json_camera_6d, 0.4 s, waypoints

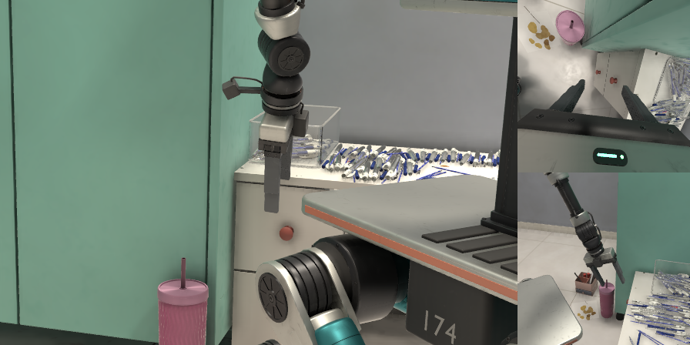R 33 28 1515, -2 82 57, 22 -55 80, 90. Camera 753, 3 -98 -22
{"arm": {"position": [0.033, 0.028, 1.515], "rotation": [-0.975, -0.146, 0.171, 0.223, -0.555, 0.802], "gripper": 0.090}}

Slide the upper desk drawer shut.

{"arm": {"position": [0.031, 0.020, 1.496], "rotation": [-0.975, -0.142, 0.173, 0.223, -0.553, 0.803], "gripper": 0.090}}
